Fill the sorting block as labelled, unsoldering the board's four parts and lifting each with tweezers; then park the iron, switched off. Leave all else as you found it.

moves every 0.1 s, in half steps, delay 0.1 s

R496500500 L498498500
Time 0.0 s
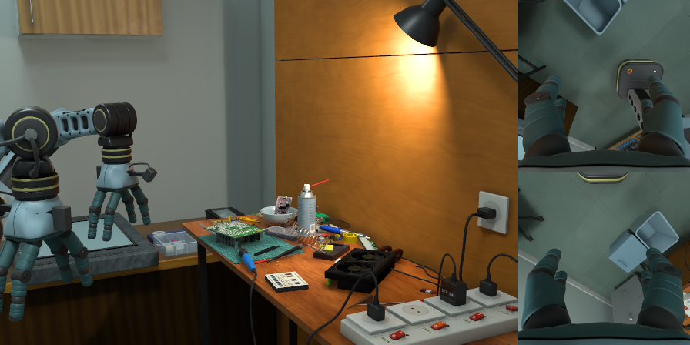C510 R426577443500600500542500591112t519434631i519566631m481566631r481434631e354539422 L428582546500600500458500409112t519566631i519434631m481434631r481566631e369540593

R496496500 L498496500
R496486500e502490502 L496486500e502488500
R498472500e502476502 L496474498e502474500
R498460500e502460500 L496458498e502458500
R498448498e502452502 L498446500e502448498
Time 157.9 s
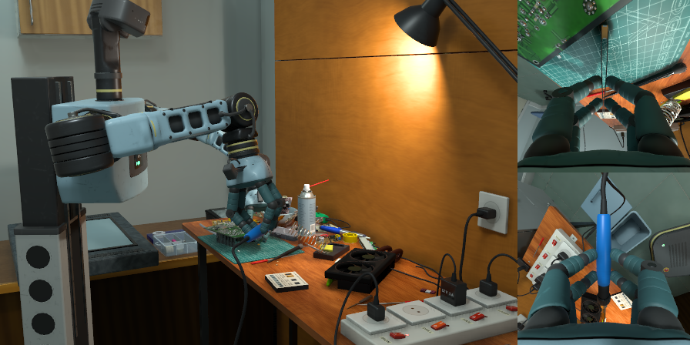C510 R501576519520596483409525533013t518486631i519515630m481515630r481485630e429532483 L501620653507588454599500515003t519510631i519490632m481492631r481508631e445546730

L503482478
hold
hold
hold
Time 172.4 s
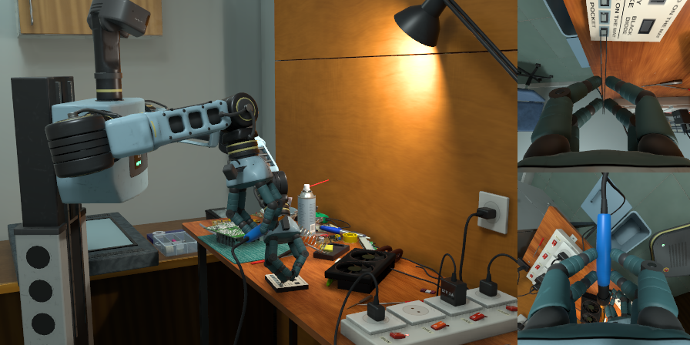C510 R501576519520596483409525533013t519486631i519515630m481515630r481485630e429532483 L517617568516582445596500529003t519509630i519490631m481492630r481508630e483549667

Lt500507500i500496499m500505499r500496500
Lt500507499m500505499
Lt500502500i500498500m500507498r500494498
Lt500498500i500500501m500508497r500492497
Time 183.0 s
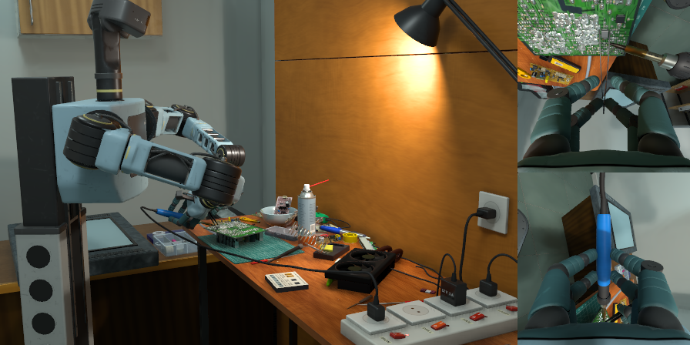C510 R440606668430546554493420559013t518486631i519515630m481515630r481485630e477562564 L459610699463582544424500435015t519517631i519486631m481492631r481508631e435543734

Lt500497500
hold
hold
hold
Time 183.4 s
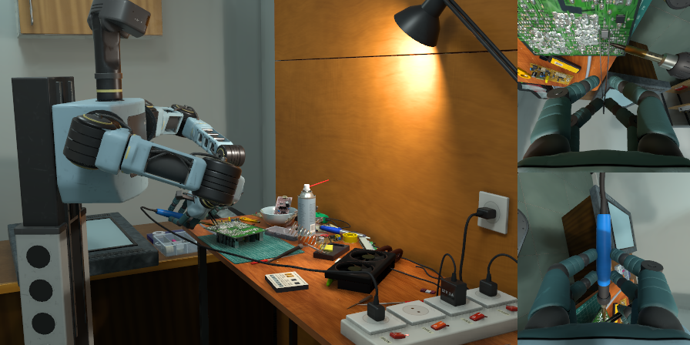C510 R440606668430546554493420559013t518486631i519515630m481515630r481485630e477562564 L459610699463582544424500435011t519514631i519487631m481492630r481508631e435543734

Lt500495500i500504500m500503499r500496498
Lm500504499
Lm500506499r500495498
Lr500494497
Lt500498499i500503499m500507497r500493496
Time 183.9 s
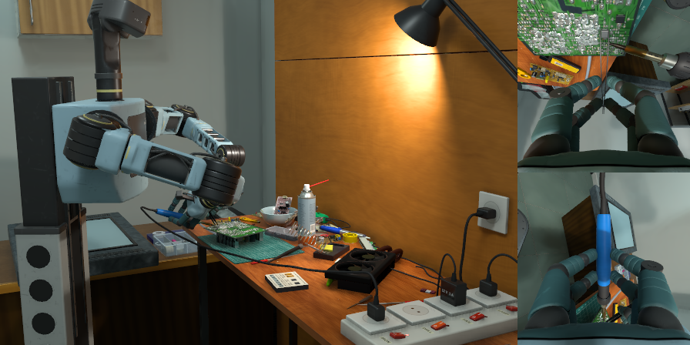C510 R440606668430546554493420559013t518486631i519515630m481515630r481485630e477562564 L459610699463582544424500435005t519510632i519489632m481491631r481508631e435543734

Lt500497499i500504499m500508497r500492497
hold
hold
hold
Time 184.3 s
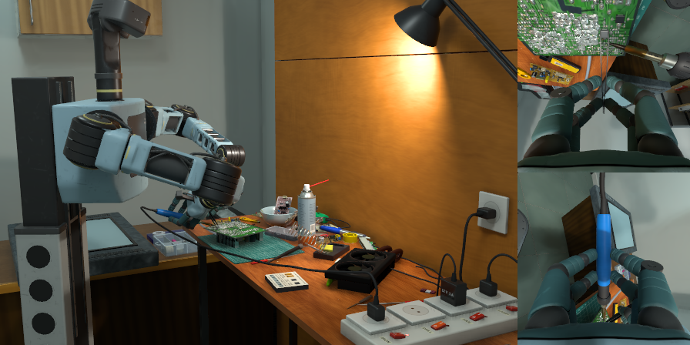C510 R440606668430546554493420559013t518486631i519515630m481515630r481485630e477562564 L459610699463582544424500435003t519510631i519490632m481492631r481508631e435543734

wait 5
R500502500
R500506502500502498500
R500510502
R498510502
R498506500
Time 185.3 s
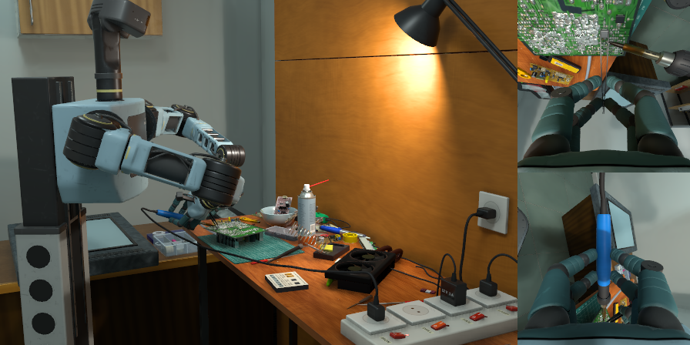C510 R440607668430546554493420559013t518486631i519515630m481515630r481485630e476563564 L459610699463582544424500435003t519510631i519490632m481492631r481508631e435543734

hold
hold
hold
hold
hold
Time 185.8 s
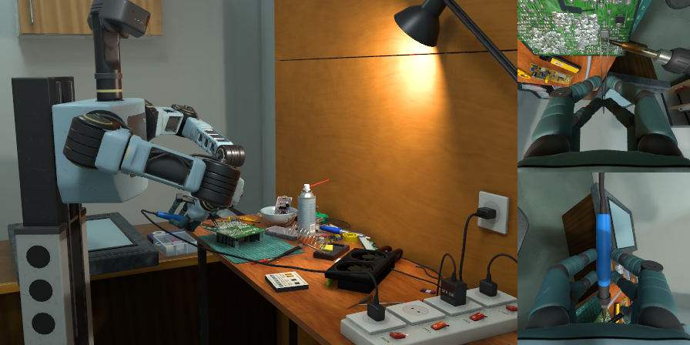C510 R440608668430547554492420559013t518486631i519515630m481515630r481485630e476563564 L459610699463582544424500435003t519510631i519490632m481492631r481508631e435543734

hold
Lt500500499i500501499m500502498r500497498
Lt500499499r500496497
hold
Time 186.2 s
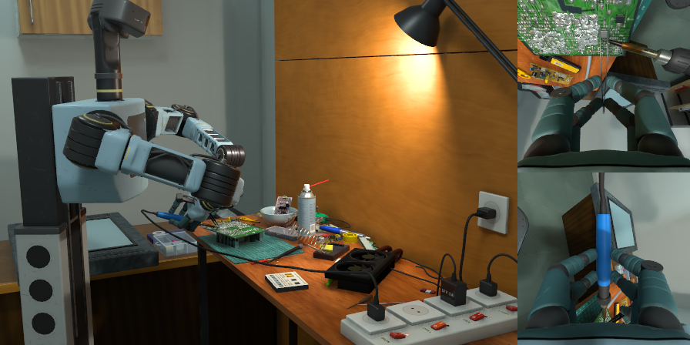C510 R440608668430547554492420559013t518486631i519515630m481515630r481485630e476563564 L459610699463582544424500435004t519510631i519490632m481492631r481508631e435543734

Li500501498m500505497r500494497
Lt500498500i500502499m500508497r500493498
Lt500497500i500503498r500494498
hold
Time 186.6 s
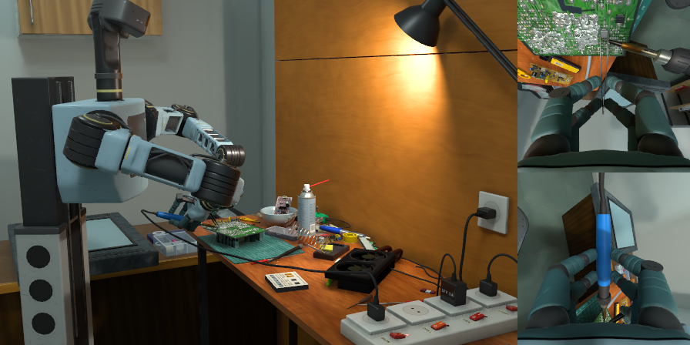C510 R440608668430547554492420559013t518486631i519515630m481515630r481485630e476563564 L459610699463582544424500435004t519510631i519489631m481491630r481508630e435543734

hold
hold
L498490498
L500480496
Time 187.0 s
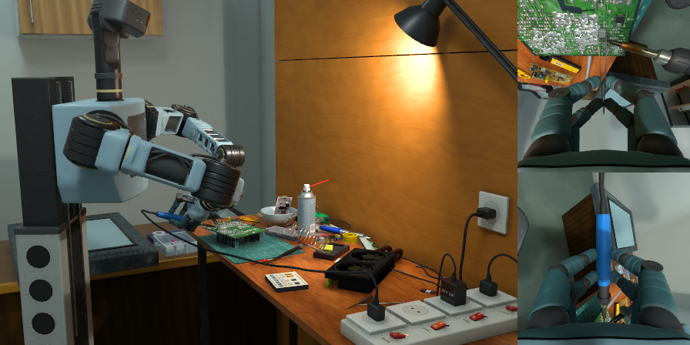C510 R440608668430547554492420559013t518486631i519515630m481515630r481485630e476563564 L459610699463582544424500435004t519509631i519489631m481492631r481508630e435543734

L501464494
R498496496498500500500 L503452494
R504482484496498498500 L500448496
R516464470493494495500e509484493 L498454500e494480503
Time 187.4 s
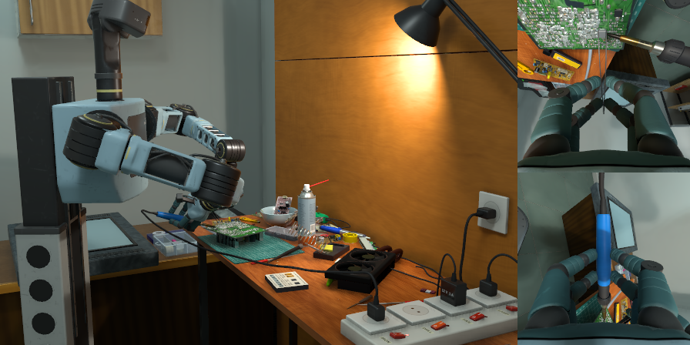C510 R440608668430547554492420559013t518486631i519515630m481515630r481485630e476563564 L459605699463582544424500435004t519509631i519489631m481492631r481508630e435542734

R541450444489490489500e526438469 L496470500e494482499
R564444421486486482500e529418457 L496484500
R578444398484484478500e529408445
R582448387483480476500e518422436
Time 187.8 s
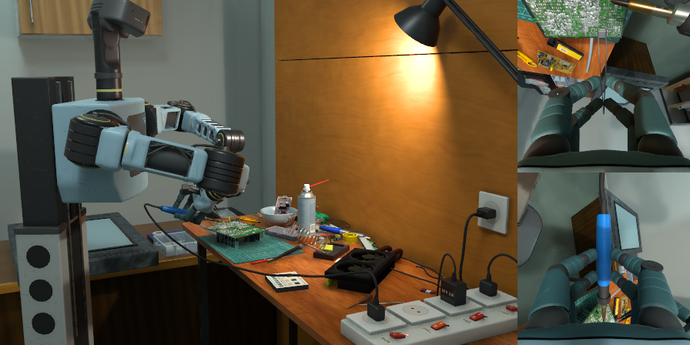C510 R447601660431554548484424563013t518486631i519515630m481515630r481485630e480554559 L459599699463582544424500435004t519509631i519489631m481492631r481508630e434540734

R576454380481480474500e510428433
R573460376481478474500e504432434
R569464373481478474500e497436435
R567466371483478474500e492438435
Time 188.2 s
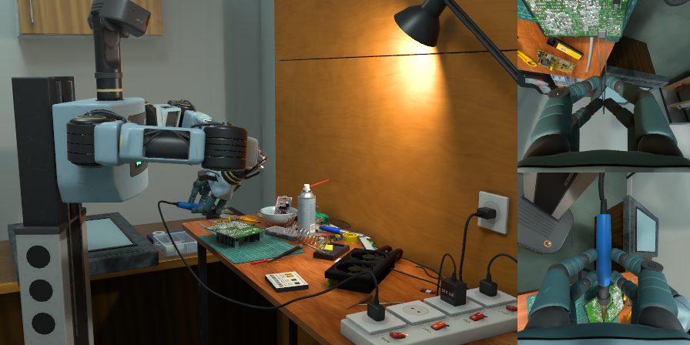C510 R461593639436569534466435568013t518486631i519515630m481515630r481485630e482541546 L459598699463582544424500435004t519509631i519489631m481492631r481508630e434539734

R566468369483478472500e486442432
R564470367481476470500e481446435
R562472364481476470500e476450433
R558474364481476470500e471454434
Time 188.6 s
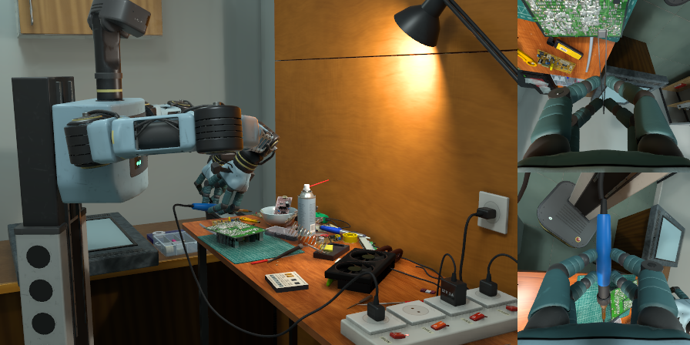C510 R473588616445582519447449568013t518486631i519515630m481515630r481485630e480530533 L459598699463582544424500435004t519509631i519489631m481492631r481508630e434539734

R558474364483476470500e466460432
R556474362484476468500e460466429
R554476361484478468500e456472428
R552478361486478468500e450476428
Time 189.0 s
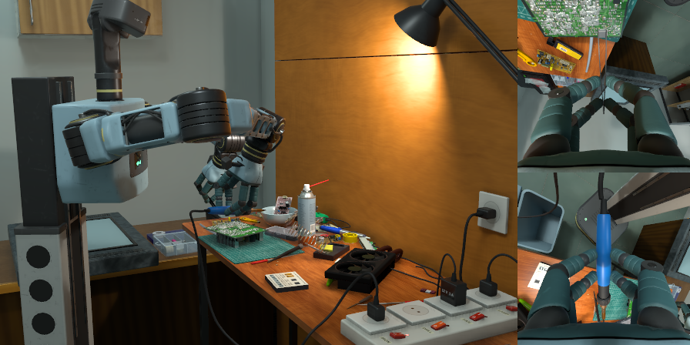C510 R484584592460592505430466563013t518486631i519515630m481515630r481485630e474523520 L459599699463582544424500435004t519509631i519489631m481492631r481508630e434540734

R550478361486478468500e444482427
R549480359486476468500e438492426
R545480358486478468500e432500426
R543482356488478466500e426508427
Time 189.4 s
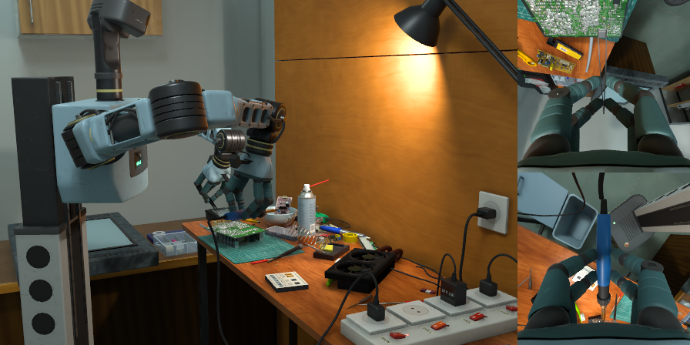C510 R493580567479598494418486555013t518486631i519515630m481515630r481485630e464520506 L459598699463582544424500435004t519509631i519489631m481492631r481508630e434539734

R539482356488478466500e418514428
R535482355490478467500e411524431
R524484362490480469500e408530439
R515484373491480471500
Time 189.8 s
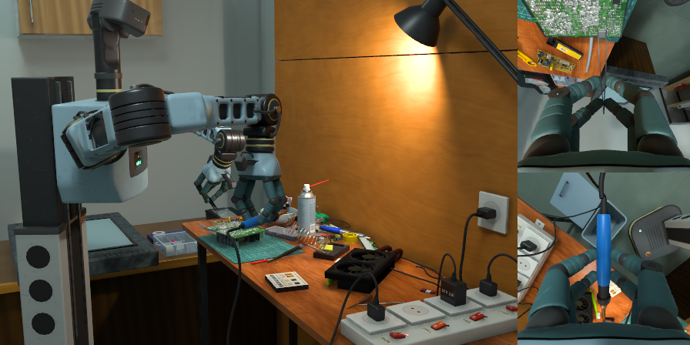C510 R501577542500599487410506544013t518486631i519515630m481515630r481485630e449523493 L459598699463582544424500435004t519509631i519489631m481492631r481508630e434539734

R498488397491482473500
R485492424493486477500
R483496458494492485500
hold
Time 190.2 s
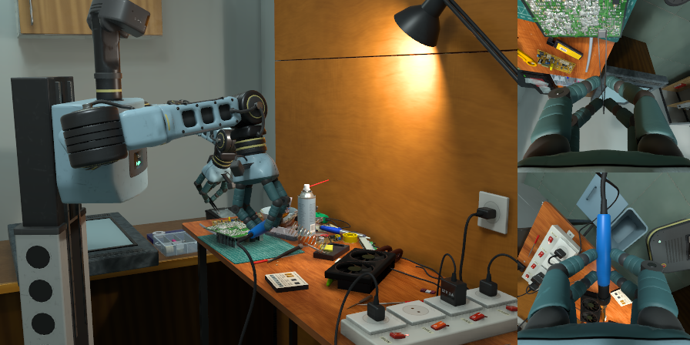C510 R502575522518597484409523534013t518486631i519515630m481515630r481485630e432530484 L459598699463582544424500435004t519509631i519489631m481492631r481508630e434539734

R496498496
hold
hold
hold
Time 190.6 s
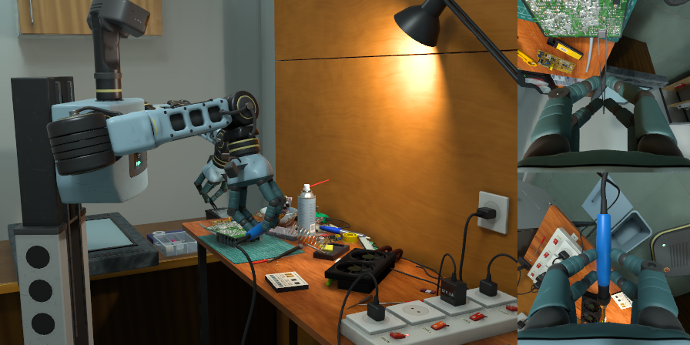C510 R501575520521596482409526532013t518486631i519515630m481515630r481485630e429531484 L459598699463582544424500435004t519509631i519489631m481492631r481508630e434539734

hold
L506500466500482500500
L518500430500464500500
L532502395500446500500
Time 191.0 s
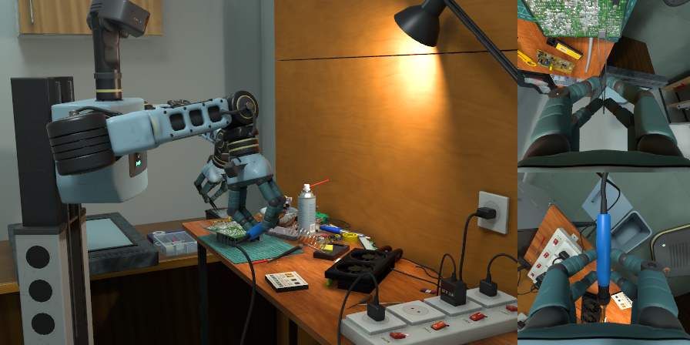C510 R501575520521596482409526532013t518486631i519515630m481515630r481485630e429531484 L459598698462582543425500434004t519509631i519489631m481492631r481508630e435539734

L542502380498436500500
R498500500 L549504373498428500500
L553504371498424498500e585502442
L557506372498422498500
